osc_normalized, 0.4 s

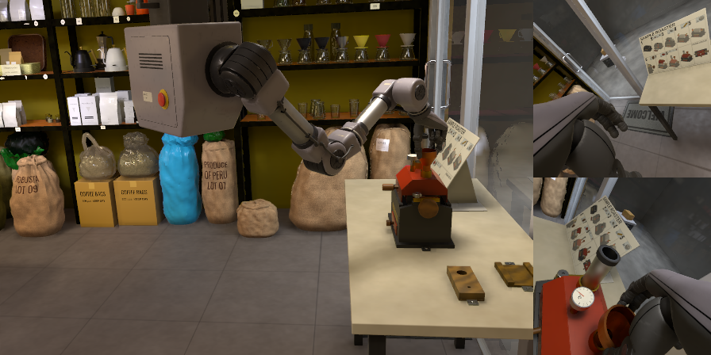R 666 -250 276, 0 0 -100, 100 -1 0, 51, tips 15 13 124, 23 79 125, 5 79 125, -12 42 56, -28 40 51. L 491 410 432, 0 -1 -100, -100 0 0, 55, tips 15 -12 124, 24 -82 125, 5 -82 125, -11 -40 66, -27 -38 59. Base. Camera -661 -1195 662, 58 77 -27, 79 -61 -5

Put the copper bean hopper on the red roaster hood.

[0.006, 0.000, 0.006, 0.013, -0.007, 0.000, -0.06, -0.012, -0.121, 0.013, 0.006, 0.060, 0.006, 0.000, 0.064, 0.015, -0.001, -0.003, 0.001, 0.000, 0.000, 0.000, 0.000, 0.000, 0.000, 0.000, 0.000, 0.000, -0.15, 0.000, 0.000, 0.000, 0.000, 0.000, 0.000, 0.000, 0.000, 0.000, 0.000, 0.000, 0.000, 0.000, 0.000, 0.000, 0.000, 0.000, 0.000]
